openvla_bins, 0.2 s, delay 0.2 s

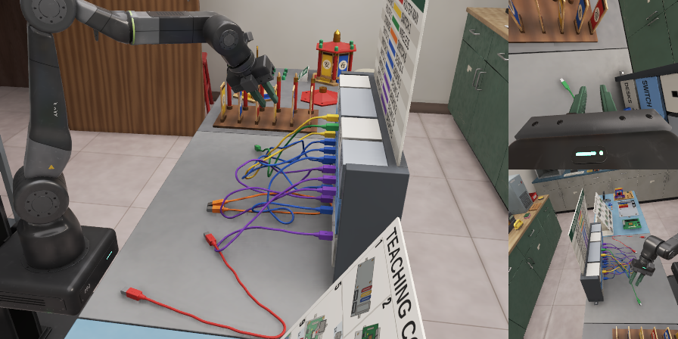R 37 -182 1206, 48 56 67, 87 -24 -43, 25. Base. Camera 591, 0 -88 -48

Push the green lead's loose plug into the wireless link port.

124 146 144 125 84 136 58 128 128 128
